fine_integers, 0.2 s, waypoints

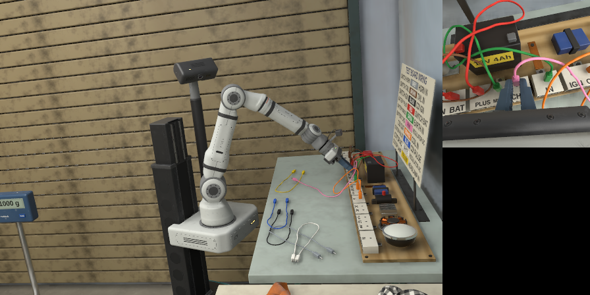R 582 282 896, 68 16 -72, 22 -97 -1, 11. Base. Camera 1146 -1566 1534, -53 81 -25, 85 51 -12
58212,28164,89554,-28084,-3134,-11423,1084,0,0,0

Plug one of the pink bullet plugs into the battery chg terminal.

58212,28157,88900,-28105,-3117,-11411,0,15,1,0
